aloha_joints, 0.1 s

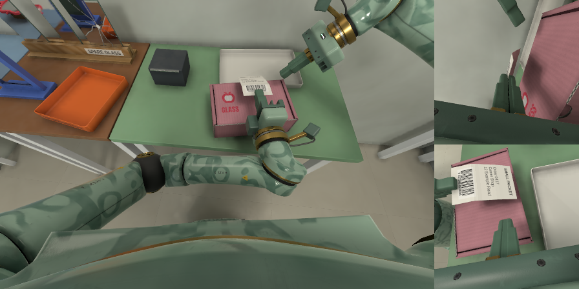R joints 87 55 -68 90 -93 91 -87, 562 -217 134, -1 64 -77, 100 1 -1, 0. L joints 54 -11 -86 99 -4 -127 -153, 478 -125 138, 100 1 -8, -8 0 -100, 0. Torso joints 202. Base. Camera 191 -3 452, 43 -2 -90, -5 -100 0
[0.937, -0.197, -1.506, 1.730, -0.061, -2.220, -2.663, 0.00, 1.511, 0.953, -1.189, 1.568, -1.620, 1.580, -1.521, 0.00, 0.202, 0.000, 0.000, 0.000]

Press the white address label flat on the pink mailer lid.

[0.916, -0.199, -1.520, 1.713, -0.079, -2.224, -2.642, 0.00, 1.502, 0.934, -1.187, 1.592, -1.631, 1.553, -1.475, 0.00, 0.201, 0.000, 0.000, 0.000]
